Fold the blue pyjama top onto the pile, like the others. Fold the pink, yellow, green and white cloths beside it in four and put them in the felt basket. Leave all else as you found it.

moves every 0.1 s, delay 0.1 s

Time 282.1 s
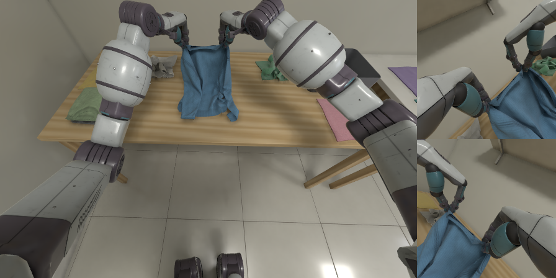C557 R513588433482590539462457582000t520546654i527565655m506563654e614584316 L473588433517590539464543417000t517449653i526434655m506438655e416611302 E495557

R499500492 L499500492 B507499500
R500500491 L499500491 B508499500
R500500491 L499499491 B510499500
R500501490 L499500490 B511499500
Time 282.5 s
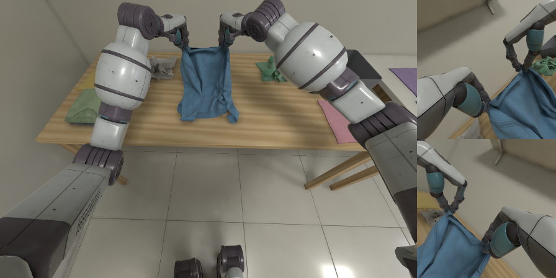C557 R513588430482590539462457582000t520546654i527565655m506563654e615585314 L472588430517590539464543417000t517449653i526434655m506438655e415613300 E495557

R500501489 L499501490 B511499500
R499500488 L499501488 B512499500
R499499487e506498497 L499499487 B513498500
R499500486 L499499486 B514498500
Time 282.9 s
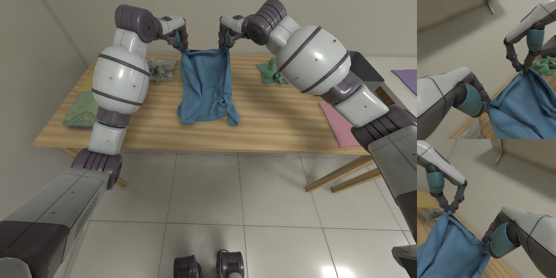C557 R513588425482590539462457582000t520546654i527565655m506563654e617586312 L472588425517590539464543417000t517449653i526434655m506438655e414615297 E495557

R501501487 L500501486 B514498500
R500500486 L500501486 B515498500
R499500485 L498500485 B515498500
R499500484 L498499484 B516498500
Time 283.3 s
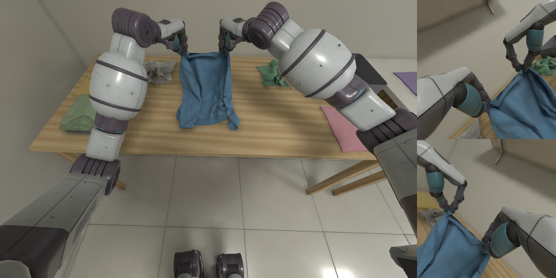C557 R512588419482590539462457582000t520546654i527565655m506563654e620586309 L472588418517590539464543417000t517449653i526434655m506438655e412618294 E495557

R499500484499500499500 L499500484 B516498500
R500499484 L499500484 B517498500
R499500483 L499500484 B517498500
R500501483 L499500483 B517498500
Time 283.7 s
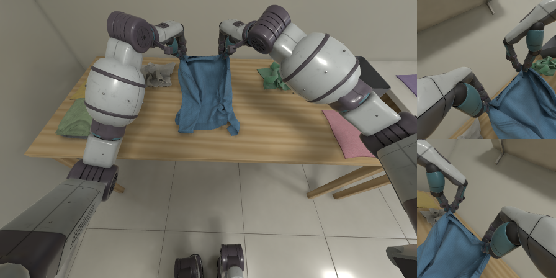C557 R512588412483591539462458582000t520546654i527565655m506563654e622587307 L472588411517590539464543417000t517449653i526434655m506438655e410621290 E495557

R499500483 L499501483 B517498500
R499499483 L499499483 B517497500
R499500483e507498494 L499500483 B517497500
R500501483 L499501483 B517498500
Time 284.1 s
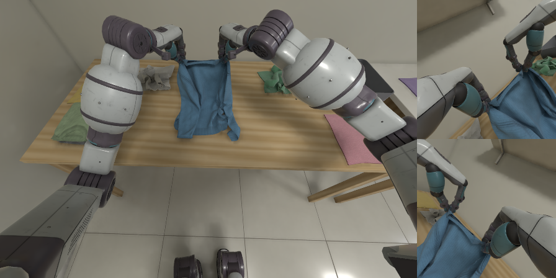C557 R512588404482591539462458582000t520546654i527565655m506563654e625588304 L471588404517590539464543417000t517449653i526434655m506438655e408623286 E495557

R500500483 L500500483 B517498500
R498500483 L499500483 B517498500
R499499483 L499500484 B517498500
R500500484 L499500484 B517498500
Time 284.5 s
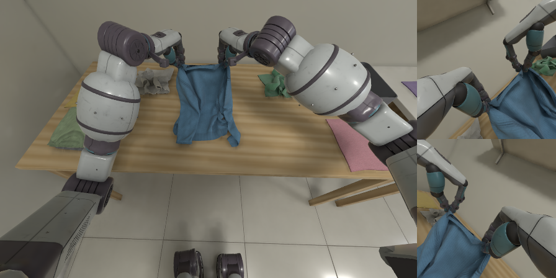C557 R511588397482591539462457582000t520546654i527565655m506563654e627588302 L471588397517590539464543417000t517449653i526434655m506438655e406626282 E495557

R499500485 L499500484 B516498500
R499500485 L499500485 B515498500
R500500485 L499499485 B515498500
R500500485 L499499486 B514498500
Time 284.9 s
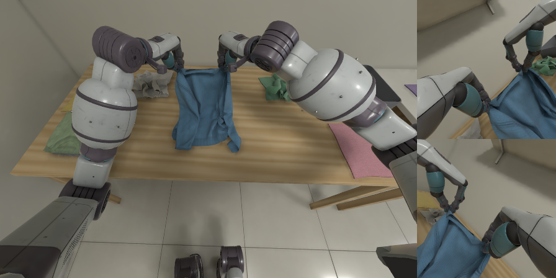C557 R511589390482591539462458582000t520546654i527565655m506563654e629589300 L471589390517590539464543417000t517449653i526434655m506438655e404628278 E495557

R499500487 L499500487 B513498500
R499500487e505498497 L499501487 B513498500
R499500488 L499500488 B512499500
R500500489 L499500489 B511499499
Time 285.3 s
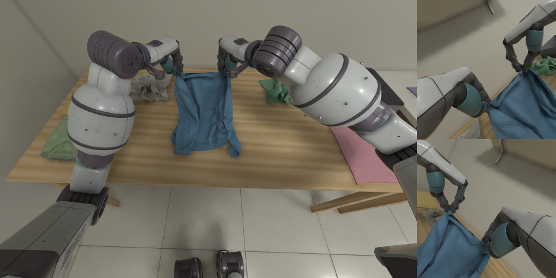C557 R511588385482591539462457582000t520546654i527565655m506563654e630589298 L471588384517590539464543417000t517449653i526434655m506438655e403629275 E495557

R499500490 L499500490 B510499500
R500500490 L499499490 B510498500
R500500491 L500500492 B509499500
R500500493 L500500493 B508499500
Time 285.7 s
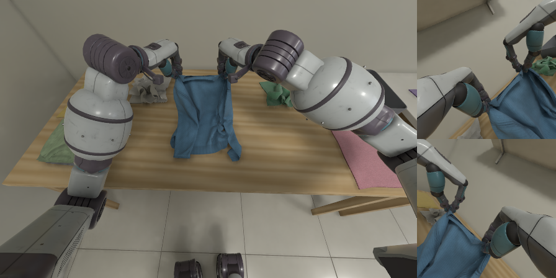C557 R511589380482591539462458582000t520546654i527565655m506563654e632590297 L470588380517590539464543417000t517449653i526434655m506438655e402630272 E495557

R500500494 L500500494 B506499500
R499499494 L499500494 B505499500
R500499495 L500499495 B504500500
R500500497 L500499496 B503500500
